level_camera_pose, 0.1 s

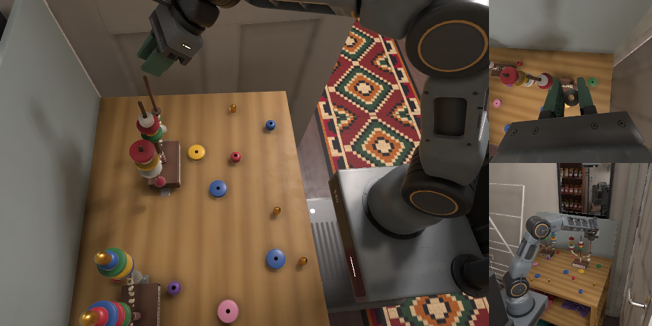R -148 434 419, -66 71 -25, -35 1 94, 24. Base. Camera 716, 5 90 44, 100 -6 0
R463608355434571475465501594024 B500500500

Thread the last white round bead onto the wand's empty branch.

R459608353434571475465501594000
